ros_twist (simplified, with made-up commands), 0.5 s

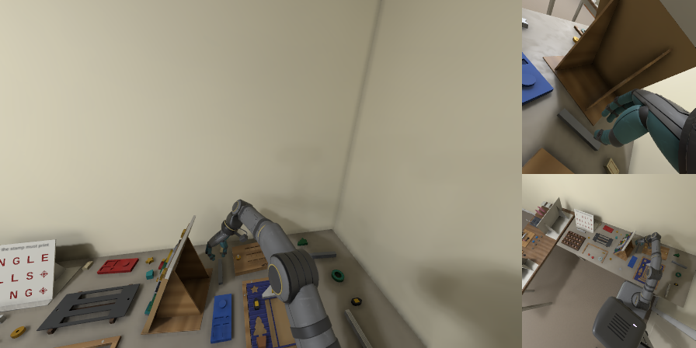R 554 224 81, 0 0 -100, -7 100 0, 24, tips 13 21 105, 20 58 106, 5 58 106. Base. Camera 31 144 643, 91 -15 -39, -17 -99 0

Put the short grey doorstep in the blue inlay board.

twist: {linear: {x: 0.000, y: -0.001, z: -0.044}, angular: {x: 0.00, y: 0.00, z: 0.00}}
gripper: {position: 0.024}
thumb: {thumb_x: 0.000, thumb_y: 0.000, thumb_z: 0.000}
index: {index_x: 0.000, index_y: 0.000, index_z: 0.000}
middle: {middle_x: 0.000, middle_y: 0.000, middle_z: 0.000}
cmd_vel: {linear: {x: 0.000, y: 0.000}, angular: {z: 0.000}}
